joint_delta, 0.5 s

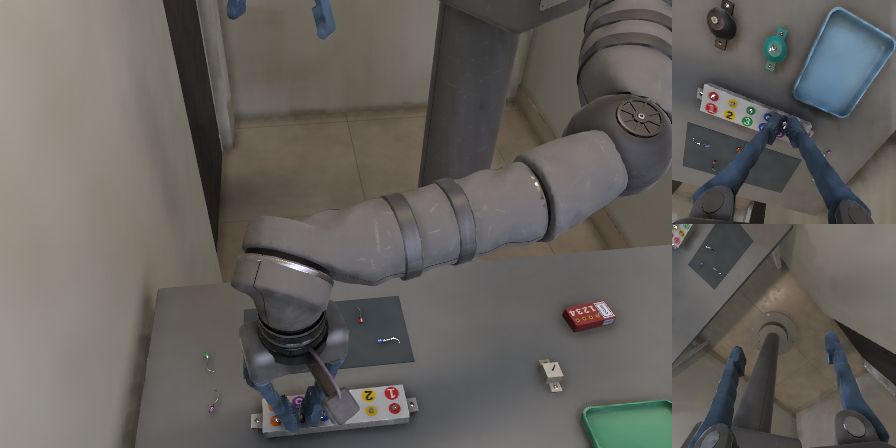R joints 115 19 -97 108 -98 102 -152, 416 -1 313, 0 0 -100, 45 -89 0, 124. L joints 64 38 -67 62 102 -104 126, 641 353 29, 0 0 -100, 96 -29 0, 7. Camera 806 644 639, -44 -58 -69, -80 60 0

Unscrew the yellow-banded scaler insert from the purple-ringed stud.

L498498496519501495523501
